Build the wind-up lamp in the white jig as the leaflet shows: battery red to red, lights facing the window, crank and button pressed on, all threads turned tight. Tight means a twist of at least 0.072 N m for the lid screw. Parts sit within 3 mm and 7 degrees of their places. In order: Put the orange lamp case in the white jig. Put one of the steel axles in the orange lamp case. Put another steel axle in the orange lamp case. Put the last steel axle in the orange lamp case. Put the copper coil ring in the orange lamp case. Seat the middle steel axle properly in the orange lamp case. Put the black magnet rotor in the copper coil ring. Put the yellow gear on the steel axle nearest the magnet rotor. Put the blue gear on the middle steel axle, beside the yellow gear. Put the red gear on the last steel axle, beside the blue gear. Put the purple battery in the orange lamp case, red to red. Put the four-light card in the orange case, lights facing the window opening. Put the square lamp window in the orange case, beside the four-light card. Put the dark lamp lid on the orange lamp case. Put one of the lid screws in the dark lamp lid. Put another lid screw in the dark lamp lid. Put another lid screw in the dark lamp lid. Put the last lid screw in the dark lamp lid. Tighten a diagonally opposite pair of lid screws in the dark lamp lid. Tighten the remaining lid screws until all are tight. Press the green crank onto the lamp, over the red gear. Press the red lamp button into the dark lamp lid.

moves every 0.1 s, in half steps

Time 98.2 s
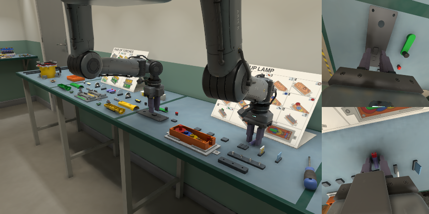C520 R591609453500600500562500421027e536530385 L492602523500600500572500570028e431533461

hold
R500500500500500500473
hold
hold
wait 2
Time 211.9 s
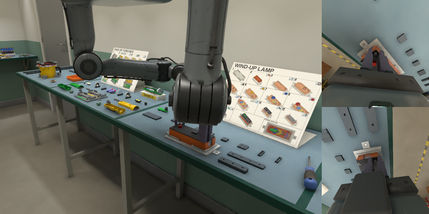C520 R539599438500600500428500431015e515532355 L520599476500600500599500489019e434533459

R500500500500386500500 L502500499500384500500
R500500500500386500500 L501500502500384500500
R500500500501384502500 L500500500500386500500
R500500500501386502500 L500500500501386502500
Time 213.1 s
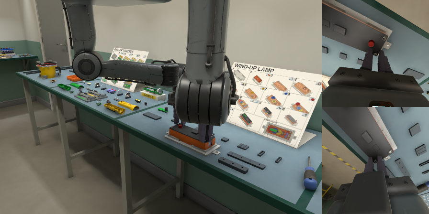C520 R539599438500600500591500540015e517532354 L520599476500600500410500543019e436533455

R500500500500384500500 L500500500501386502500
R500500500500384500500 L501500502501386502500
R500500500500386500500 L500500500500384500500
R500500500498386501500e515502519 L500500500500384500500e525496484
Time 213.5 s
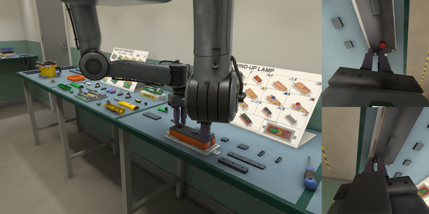C520 R539599438501600500526499597015e522533359 L520599476500600500410500457019e443533452

R500500500498384501500e505502513 L500500500500386500500e511498494
R498500501500384500500e500502504 L498500501500384500500e501500502
R500500500500386500500e496500500 L499502498500384500500e501500502
R499500498500386500500e498500501 L502500499500384500500e502498499
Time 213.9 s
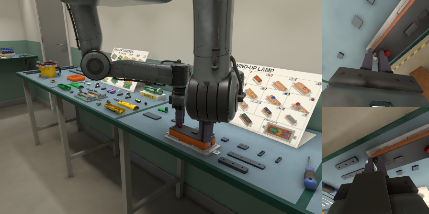C520 R539599438500600500441500581015e522533361 L520599476500600500477500403019e444533452

R498500501500384500500e500500500 L502500499500384500500e500500500
R501500502500384500500e497500499 L502500499500384500500e496500502
R500500500500410500500e496500500 L500502500500412500500e497500499
R499500498500458500500 L500504500500458500500
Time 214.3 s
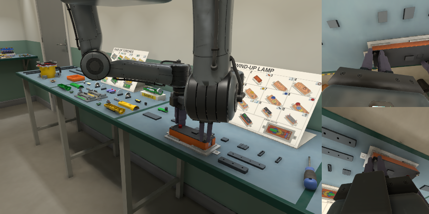C520 R539599438500600500403500523015e522533361 L520599476500600500545500411019e444532452

R500500500500490500500 L500506500
hold
R500500500 L496506502
L494506506
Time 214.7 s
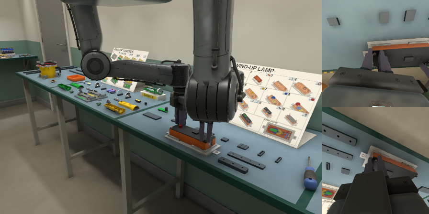C520 R539599438500600500402500519015e522533361 L520599476500600500549500413019e444532451

R499500498500500500485 L492506507
R498500501
hold
hold
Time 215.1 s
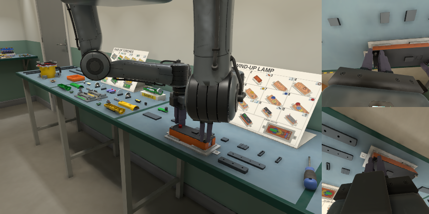C520 R539599438500600500402500519008e522533361 L520599476501600500549499413019e444533451

hold
hold
R500500500500528500500
R500500500500574500500
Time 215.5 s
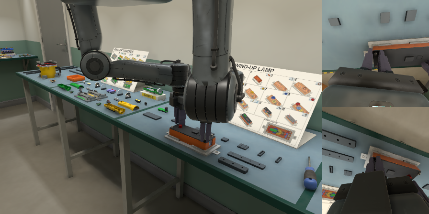C520 R539599438500600500406500535008e521533360 L520599476501600500549500413019e444533451

R500500500500606500500
R500500500500614500500
R500500500500616500500
R500500500500616500500
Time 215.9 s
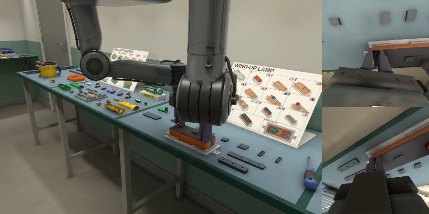C520 R539599438500600500468500595008e518532356 L520599476500600500549500413020e444533451

R500500500500614500500
R502500499500614500500
R502500499500616500500
R501500497500616500500
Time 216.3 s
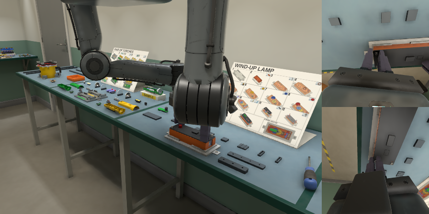C520 R539599439500600500544500590008e516532353 L519599476500600500549500413019e444533451

R501500497500616500500
R501500497500614500500
R501500497498614501500
R499500498498616501500
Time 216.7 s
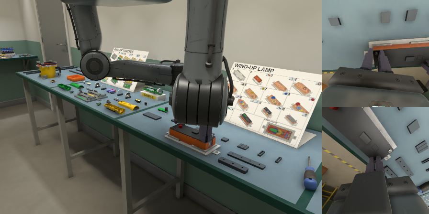C520 R539599439500600500599500511008e515531352 L520599476500600500549499413020e444533451

R499500498498616501500
R499500498500614500500
R499500498500614500500
R499500498500616500500
